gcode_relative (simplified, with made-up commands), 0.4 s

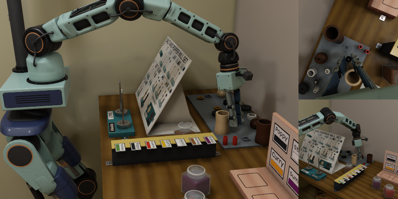R 701 -200 74, 14 -17 -98, -77 -64 0, 22. Base. Camera 235 -1287 599, 13 92 -36, 99 -14 -1

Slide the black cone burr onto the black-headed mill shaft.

G91 G1 X-9.1 Y4.7 Z81.3 A0.1 B0.3 C14.8 S16.1
